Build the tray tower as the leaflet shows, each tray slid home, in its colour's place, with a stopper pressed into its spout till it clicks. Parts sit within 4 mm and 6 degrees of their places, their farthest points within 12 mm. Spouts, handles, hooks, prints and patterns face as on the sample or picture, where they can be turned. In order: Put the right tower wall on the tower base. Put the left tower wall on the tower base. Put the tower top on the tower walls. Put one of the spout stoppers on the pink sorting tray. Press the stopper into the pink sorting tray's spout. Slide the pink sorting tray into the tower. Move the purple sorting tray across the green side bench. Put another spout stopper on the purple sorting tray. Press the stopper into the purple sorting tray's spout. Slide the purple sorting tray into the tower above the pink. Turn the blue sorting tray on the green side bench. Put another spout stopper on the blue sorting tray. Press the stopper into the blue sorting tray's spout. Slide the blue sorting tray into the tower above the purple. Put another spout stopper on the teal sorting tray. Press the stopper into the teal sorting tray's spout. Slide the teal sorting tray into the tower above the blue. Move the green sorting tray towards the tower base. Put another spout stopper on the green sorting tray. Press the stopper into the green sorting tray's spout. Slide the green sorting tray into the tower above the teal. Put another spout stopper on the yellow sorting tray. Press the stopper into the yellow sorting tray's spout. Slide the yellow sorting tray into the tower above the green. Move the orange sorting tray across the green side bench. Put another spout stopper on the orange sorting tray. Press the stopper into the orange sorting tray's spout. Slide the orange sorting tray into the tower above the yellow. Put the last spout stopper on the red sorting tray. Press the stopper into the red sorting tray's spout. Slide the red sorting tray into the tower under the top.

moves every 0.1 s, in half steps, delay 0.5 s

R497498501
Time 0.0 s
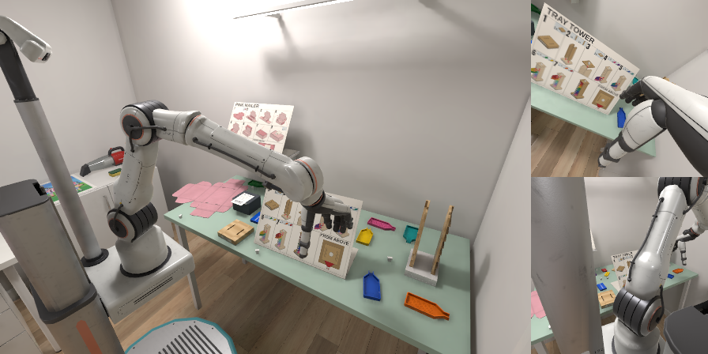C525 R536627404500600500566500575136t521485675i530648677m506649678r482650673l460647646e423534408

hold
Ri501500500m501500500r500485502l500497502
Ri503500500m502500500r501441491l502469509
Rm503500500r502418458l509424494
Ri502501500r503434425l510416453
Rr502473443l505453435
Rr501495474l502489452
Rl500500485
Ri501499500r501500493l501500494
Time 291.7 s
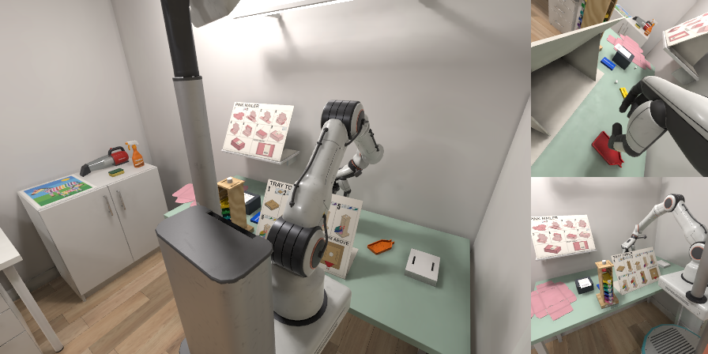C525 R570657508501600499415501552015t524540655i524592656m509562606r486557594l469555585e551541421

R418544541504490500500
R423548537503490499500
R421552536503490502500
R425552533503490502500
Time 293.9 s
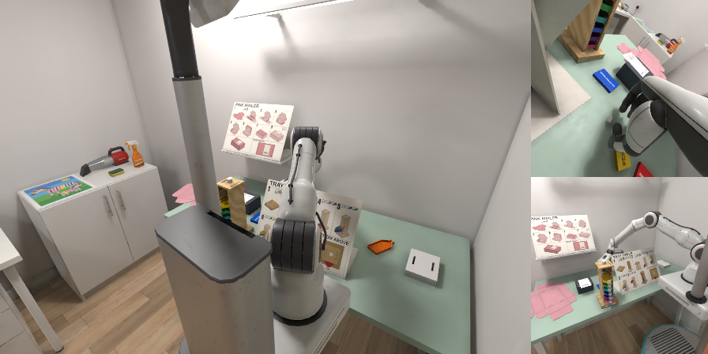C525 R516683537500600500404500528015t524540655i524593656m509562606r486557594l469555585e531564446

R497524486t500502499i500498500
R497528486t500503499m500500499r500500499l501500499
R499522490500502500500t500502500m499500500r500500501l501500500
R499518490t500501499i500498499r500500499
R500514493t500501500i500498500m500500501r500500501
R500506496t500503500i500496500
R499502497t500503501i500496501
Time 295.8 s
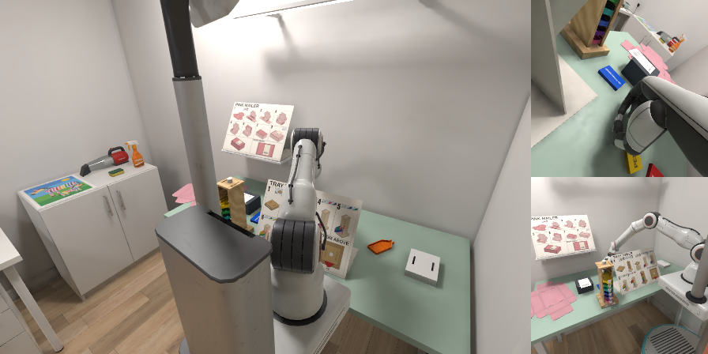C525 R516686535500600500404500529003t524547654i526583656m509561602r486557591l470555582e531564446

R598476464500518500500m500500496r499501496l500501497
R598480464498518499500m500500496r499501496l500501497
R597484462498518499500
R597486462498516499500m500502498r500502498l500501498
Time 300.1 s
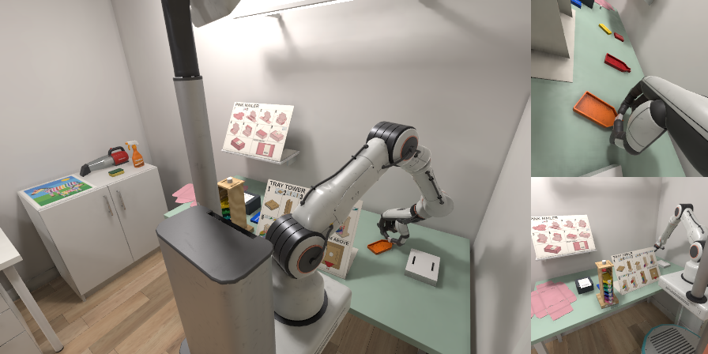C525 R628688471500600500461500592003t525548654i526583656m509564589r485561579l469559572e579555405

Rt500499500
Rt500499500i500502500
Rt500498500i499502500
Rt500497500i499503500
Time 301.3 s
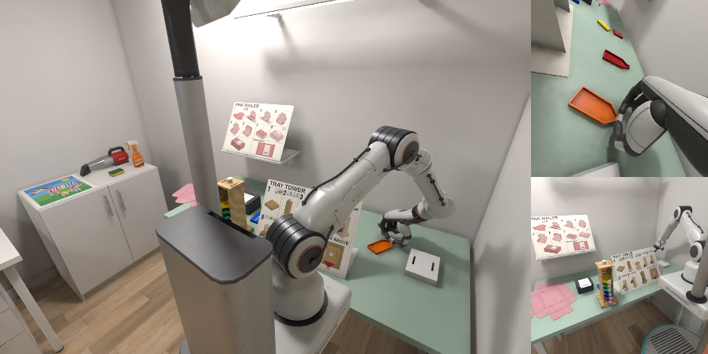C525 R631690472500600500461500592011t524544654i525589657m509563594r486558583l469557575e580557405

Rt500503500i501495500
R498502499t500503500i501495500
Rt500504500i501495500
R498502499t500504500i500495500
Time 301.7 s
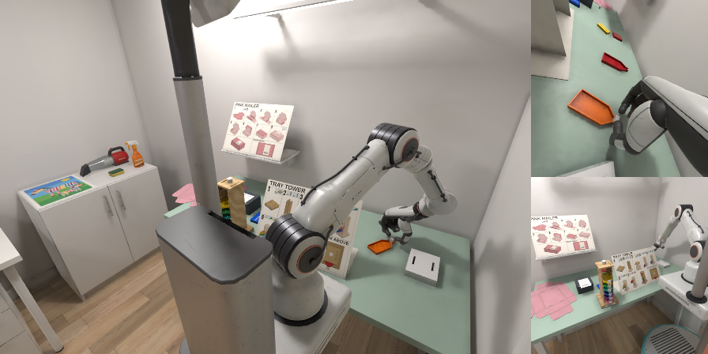C525 R631685471500600500460500592004t524548655i525586657m509562605r486558593l470555584e579555404

R500504500t500504500i500495500
R498510499t500504500
R498516499t500505499
R499522497t501505497i501495498m500500499r500500499
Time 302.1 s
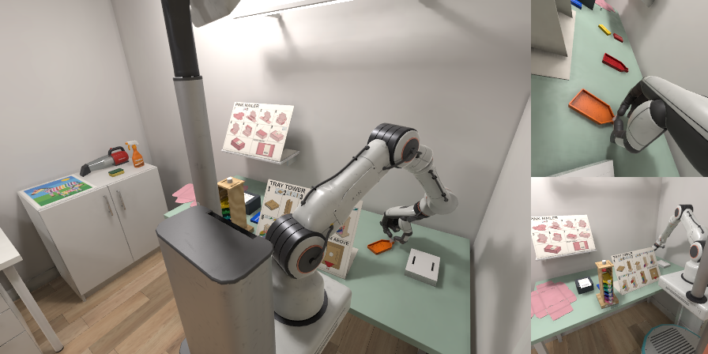C525 R631686471500600500459500591000t524551655i526580657m509562605r486557594l470555585e580556405

R498528496500500500500t502516491i503485491m500500496r500500496l501501497
R496534495t504525485i505477485m500499495l501501496
R496536495t505527484i505475484m500500495r500500496
R496534495m500500495r500500496l501501496
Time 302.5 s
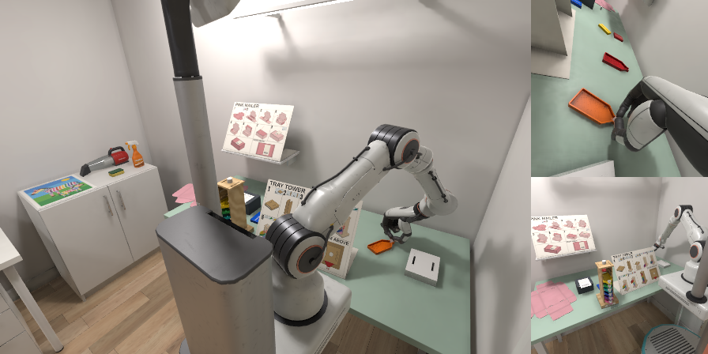C525 R631687472500600500459500591000t524555655i527575656m509562605r486557594l470555585e580556405

Rm500500496r500500496
Rm500500496r500501496l500501497
Rm500500496r499501496l500500497
R496532495t505525486i505477486m500500496r499501496l500501497
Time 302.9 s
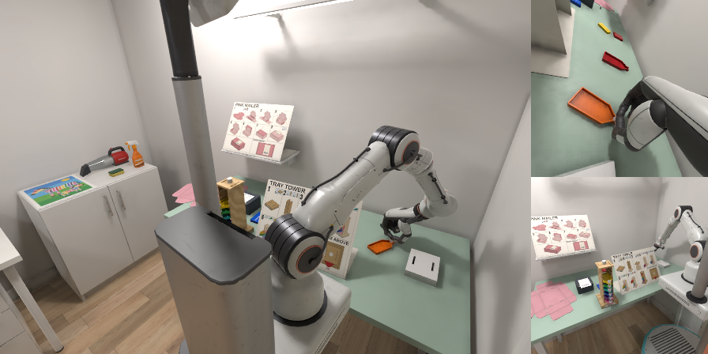C525 R631688472500600501460499591000t524558652i528572653m509561601r486557590l470556581e581558405

R496512495t504522489i504480489m500500496r500501496l500501497
R496494495t503519491i503482491
R498490496497500505500t503512494i502490495m500500502r500500502l501499501
R499488497496500510500t501496500i499507500m499500509r500497505l501497504
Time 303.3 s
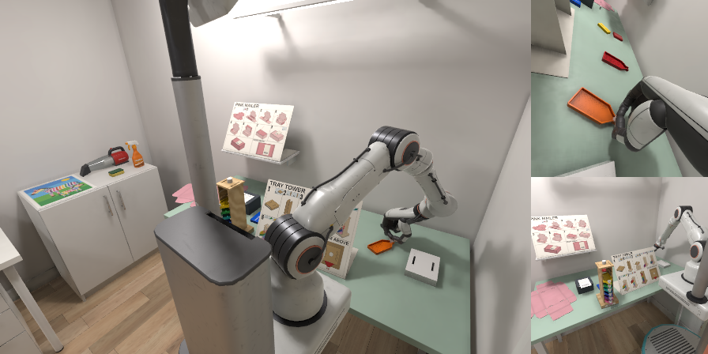C525 R631688472500600501460499591000t524558652i528572653m509562595r486558585l470558577e581558405

R501492498496500510500t500486502i497518502r500499508l501498509
R499494497496500510500t500485502i497517502m500500509r500500506l500499507
R499498497495500511500m500500507r500500504l500500505
R500502500494500510500t500496500m500500503r500500503
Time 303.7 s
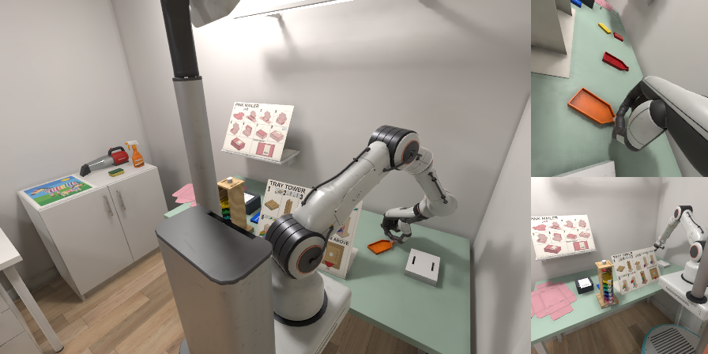C525 R631687472499600500459500591000t524558653i528572655m510562591r486559581l469559574e580557405

R498508499494500510500m500501502r499500503l500500502
R498510499496500510500
R501518498r500500502
R502522501l501500500
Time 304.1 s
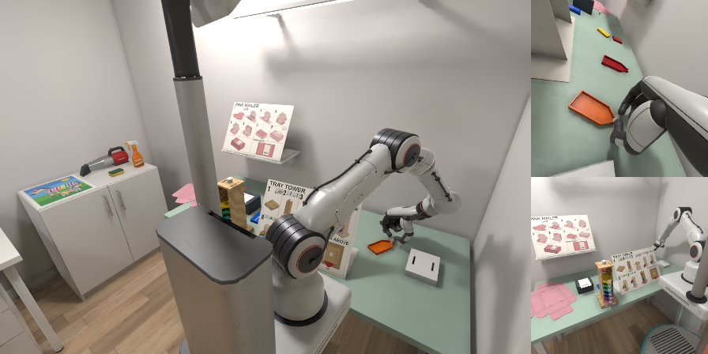C525 R631686471492600497459499591009t524544655i525589656m509561602r486557590l470556582e582561406

R500518500500500500500
R500514500t500503500i500497500
R498510499t500505500i500495500
Ri500495500
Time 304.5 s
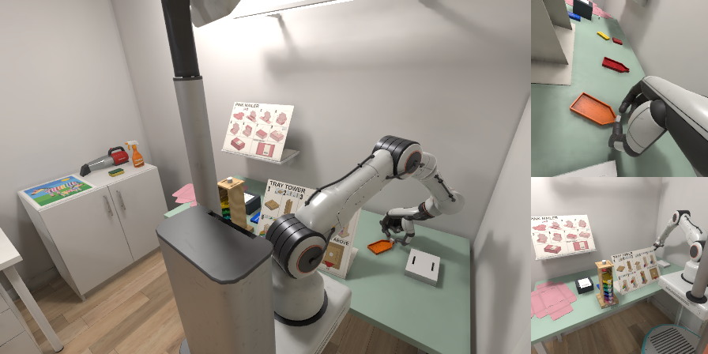C525 R631688471485599493459500591013t524542655i525591657m509562605r486557593l469556585e585567407

Rt500503500i501495500
Rt500502500i501495500
Rt500503500i501495500
Rt500501499i500498499
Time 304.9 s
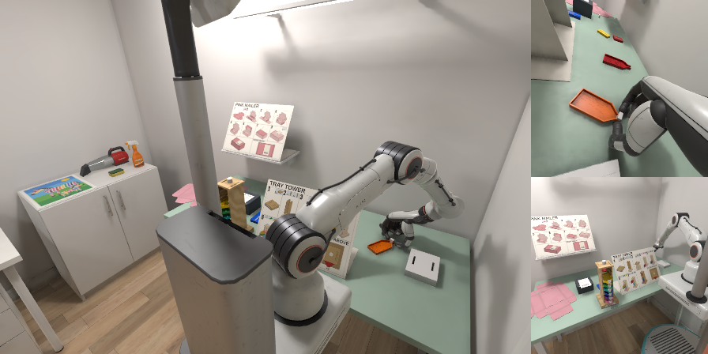C525 R631692471484598493459500591010t524544655i525589657m509562605r486557594l470556585e586569407

Rt501506496i501493495m500500496r500501497l500500497
R498498499t501512494i502488493r500500496l501500496
R498480499t501513494i502487493m500500495r500500496
R500458500t501514495i502486494m500500495r500500496l501501496
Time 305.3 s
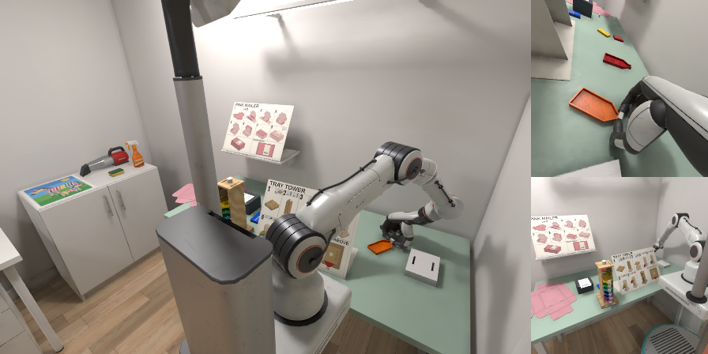C525 R631692471484599493459500591004t524547655i526584657m509562605r486557594l470556585e586569407

R498432503500504500500r500500496
R493416507500508500500t502514494m500500496r500500496l501501497
R486402515500518500500m500500496r499501496l500501497
R477400518499528502500
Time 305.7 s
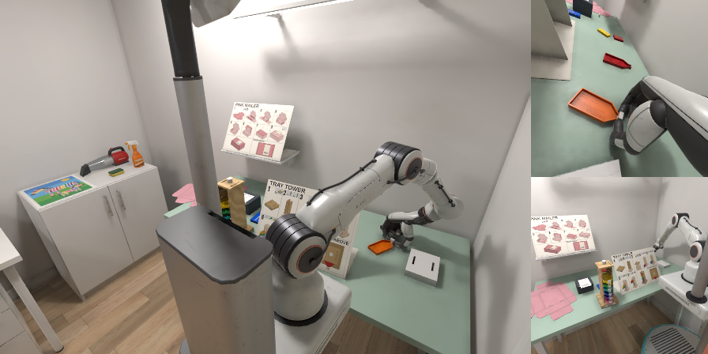C525 R631692471484598493459500591002t524549654i526582656m509562602r486557590l470556581e586568407

R469400519499534502500m500500496r500501496l500501497
R462402519499536502500
R454406516499534502500m500501497r500501497l500501497
R446408515500534500500
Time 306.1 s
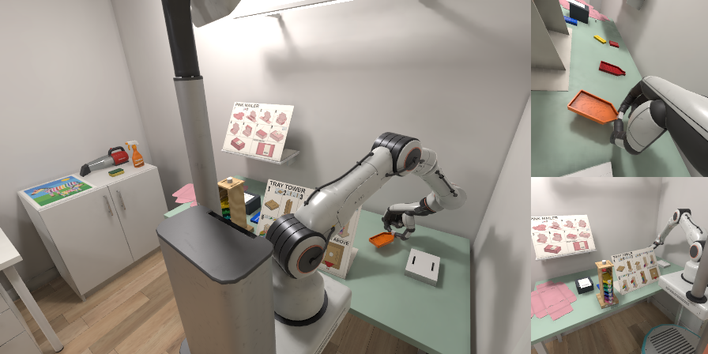C525 R630676473485599494464500593002t524549654i525582657m509562596r486557586l470557577e580556405

R439412514502534501500m500501498r499502499
R434414511502534501500
R430420506499532502500
R425424503499532502500r500502499
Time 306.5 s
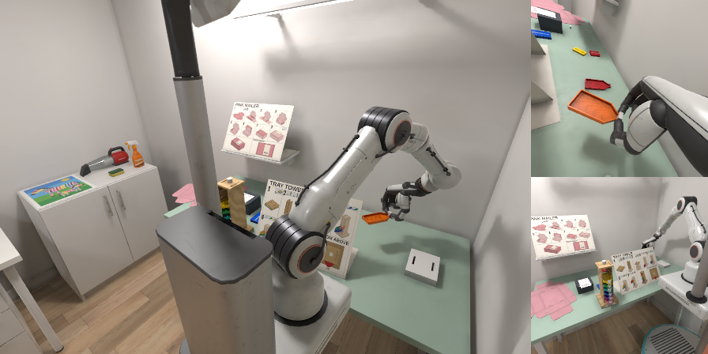C525 R623655477482598498489500599002t524549654i525582657m509562591r486558581l470558574e565537399

R420428500499532502500
R417432497500530500500
R418440496500528500500
R423448494499526502500
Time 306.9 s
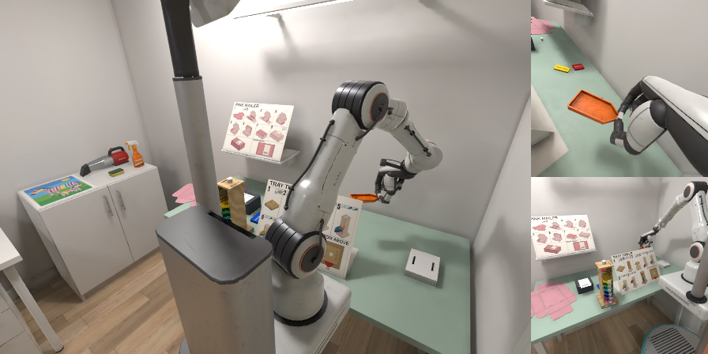C525 R610636481482598504516499599003t524549654i525582657m509564589r486560580l469559572e545523391

R430456494499524502500
R434462492499520502500
R437466491501518503500
R441470492501518503500
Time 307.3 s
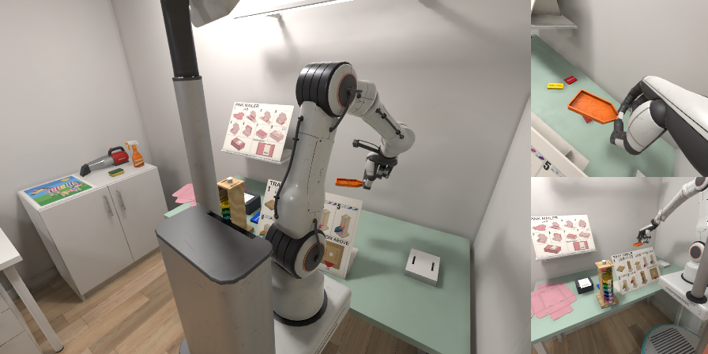C525 R592621481484598508539499592003t524549654i525582657m509564589r486561579l469559572e523515377

R443474493499518502500
R443474493499518502500
R441476492499518502500
R441478489499518502500
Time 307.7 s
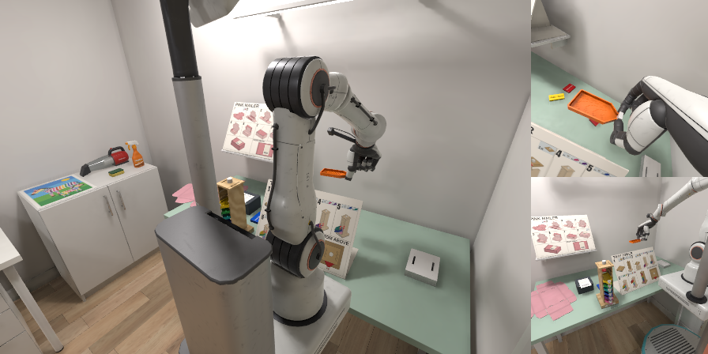C525 R577611480485598511555499583003t524549654i525582657m509564589r486561579l469559572e511514364

R436478489499518502500
R432478488499518502500
R426478487498520503500
R420478485498524503500
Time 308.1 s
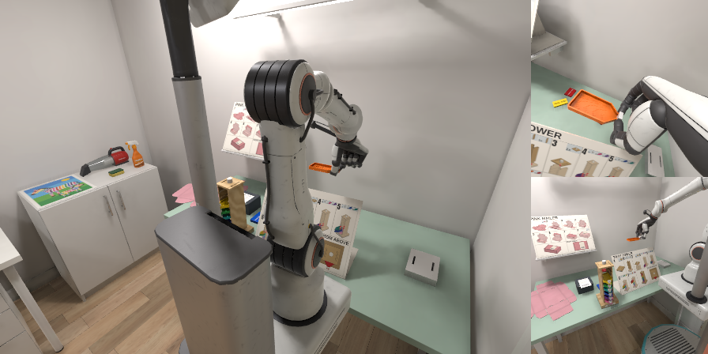C525 R564606478486598514567499575003t524549654i525582657m509564589r486561579l469559572e506516353

R412480483499526502500
R404484480499526502500
R401486478499526502500
R402490479498528503500
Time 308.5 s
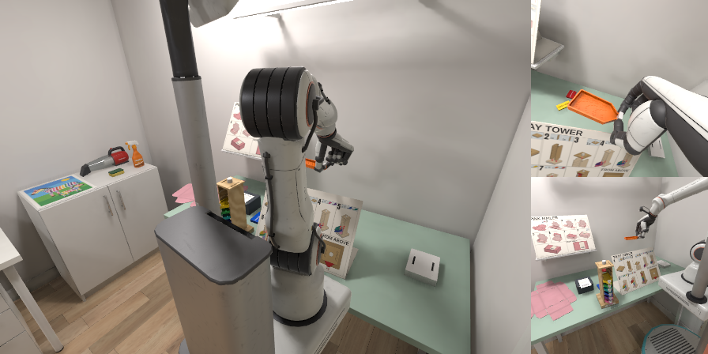C525 R549601476488598516577499564003t524549654i525582657m509564589r486561579l469559572e507518342

R398494479497528505500
R395498479497528505500
R393500475498530503500
R394506474496530502500
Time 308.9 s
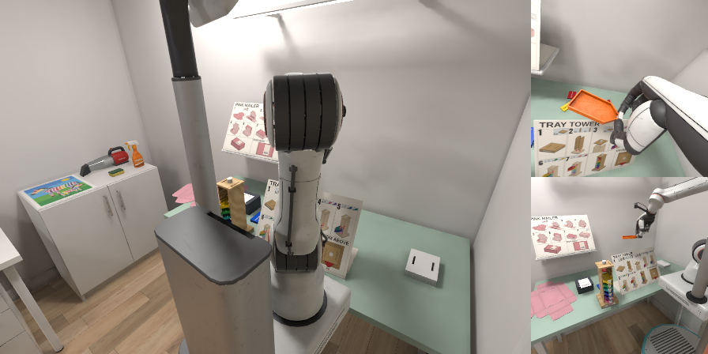C525 R532597472492598519587498549003t524549654i526582657m509564589r486561579l469559572e515519337

R395510475495530504500
R393514475497532505500
R395518475497534505500
R397522473495534504500
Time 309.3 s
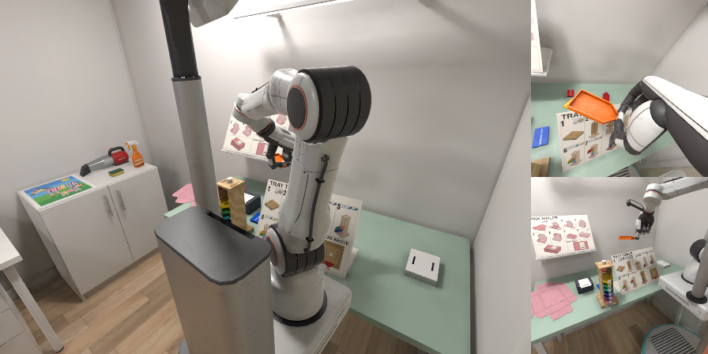C525 R507595467496597522597498526003t524549654i525582657m509564589r486561579l469559572e524516350

R398528474495532504500
R397532476497534505500
R400536475498534503500
R402540476498534503500
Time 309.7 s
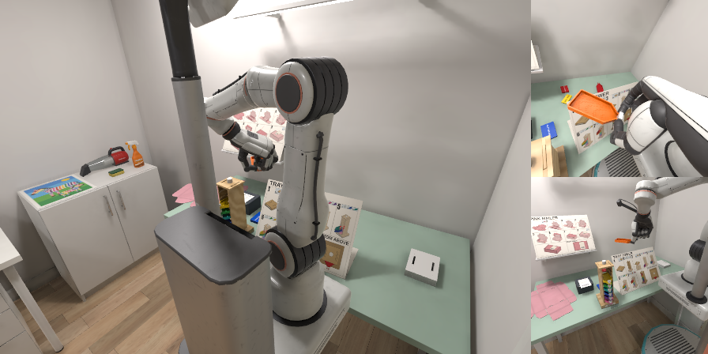C525 R484596462502597523600498502003t524549654i526582657m509564589r486561579l469559572e514514367

R402546479497536505500
R405550483497536505500
R408556485498534503500
R411564487500534504500
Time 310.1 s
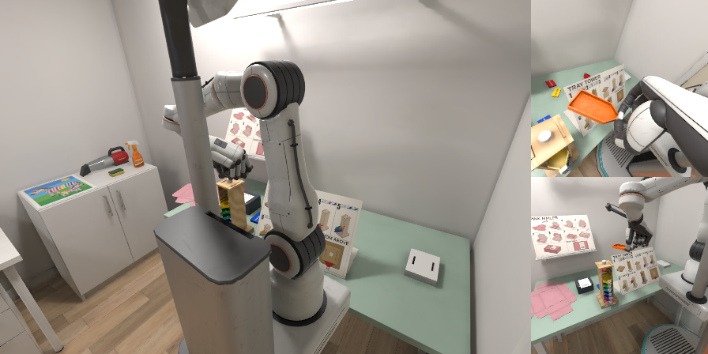C525 R462602457507597522597498475003t524549654i525582657m509564589r486561579l469559572e497517382

R422572496499524506500
R431578504497512505500
R453574518
R480566532499500506500
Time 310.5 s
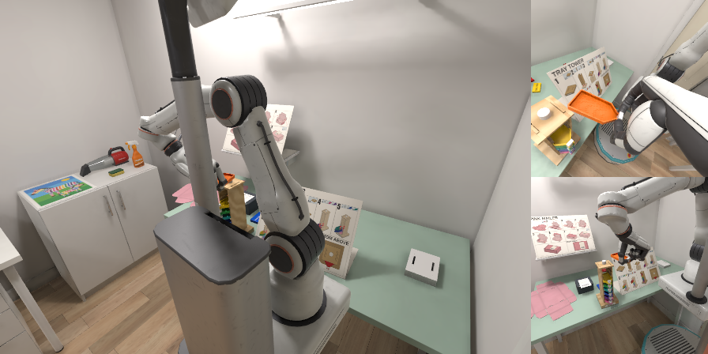C525 R441612453513597520587498450003t524549654i525582657m509564589r486561579l469559572e479525394

R503546537
R514528535
R512512522
hold
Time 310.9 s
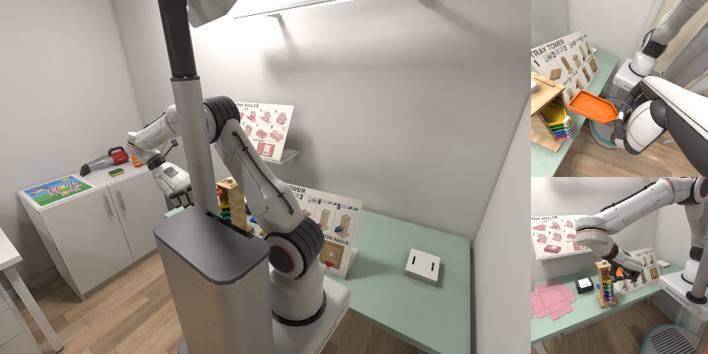C525 R424627452517597517578498437003t524549654i526582657m509564589r486561579l469559572e465537402

hold
hold
hold
Rt503513494i503486492
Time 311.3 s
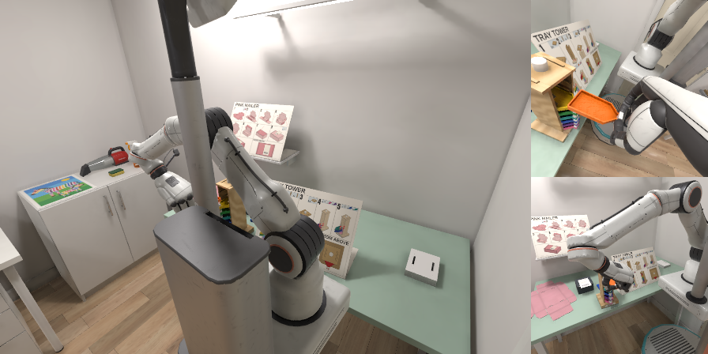C525 R424636460515597517578499437003t524549654i525582657m509564589r486561579l469559572e463540407

R504500498
R506500499
hold
hold
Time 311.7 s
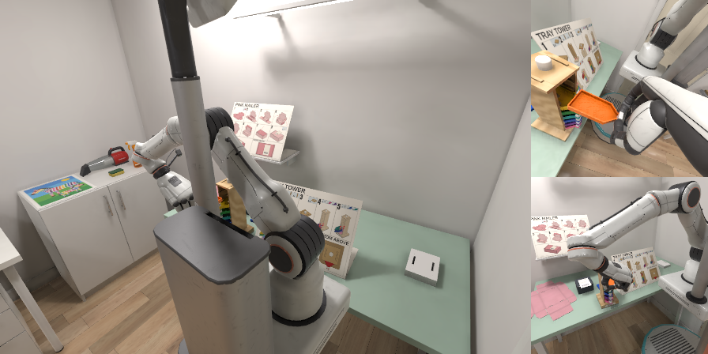C525 R424636460514598517578499437003t524549654i525582657m509564589r486561579l469559572e464540407

hold
R510502506497502501500
R519504514494502501500
R520502517
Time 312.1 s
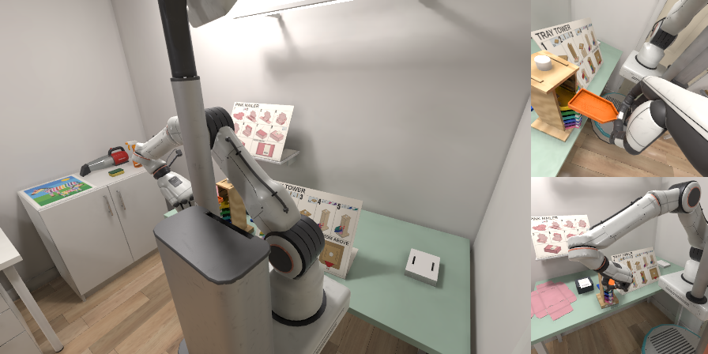C525 R425637460514598517578500437003t525549654i526582656m509564589r486561579l469559572e464540407

R518500516
R515498514
R511498512
R511498509
R511500509
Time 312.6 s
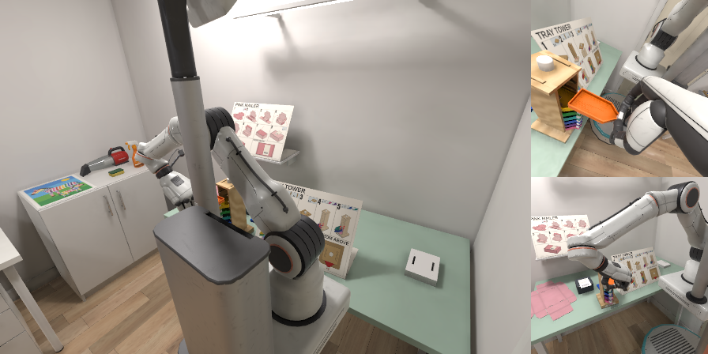C525 R427637462514598514577498437003t525549654i526582656m509564589r486561579l469559572e465540409

hold
hold
R503498499
hold
